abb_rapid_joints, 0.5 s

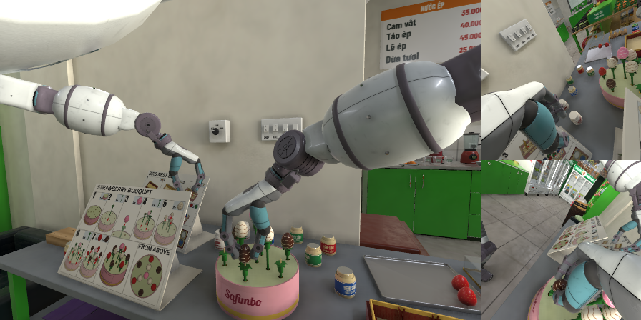R joints 106 56 -114 120 104 -37 -40, 510 -109 162, 1 1 -100, -1 100 1, 22, tips 22 37 153, 33 78 154, 9 80 154. L joints 112 54 -111 103 88 -38 6, 718 188 248, 0 0 -100, -71 70 0, 30, tips 21 -33 153, 34 -84 155, 9 -84 155. Torso joints 536. Base. Camera 34 -296 417, 92 37 -9, 37 -93 -2
T_ROB_R: MoveAbsJ [105.8,55.7,-114.3,119.5,103.6,-37.0,-40.5], vmax, fine, tool0;
T_ROB_R: g_MoveTo 21.9;
T_ROB_R: Set_thumb [21.8,36.6,152.5];
T_ROB_R: Set_index [33.5,77.9,154.2];
T_ROB_R: Set_middle [9.1,79.8,153.8];
T_ROB_L: MoveAbsJ [112.3,54.0,-110.5,103.2,87.9,-38.4,5.8], vmax, fine, tool0;
T_ROB_L: g_MoveTo 30.4;
T_ROB_L: Set_thumb [20.9,-32.8,152.9];
T_ROB_L: Set_index [33.8,-83.5,154.8];
T_ROB_L: Set_middle [9.0,-83.5,154.9];
Set_torso [535.9];
Set_base [0.0,0.0,0.0];

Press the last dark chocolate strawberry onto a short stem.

T_ROB_R: MoveAbsJ [104.7,55.5,-114.3,119.0,102.9,-36.4,-40.8], vmax, fine, tool0;
T_ROB_R: g_MoveTo 7.3;
T_ROB_R: Set_thumb [22.0,50.6,148.6];
T_ROB_R: Set_index [32.4,71.1,152.3];
T_ROB_R: Set_middle [8.3,72.8,151.0];
T_ROB_L: g_MoveTo 30.7;
T_ROB_L: Set_thumb [21.0,-33.4,153.0];
T_ROB_L: Set_index [33.5,-83.2,154.8];
Set_base [0.0,0.1,0.0];
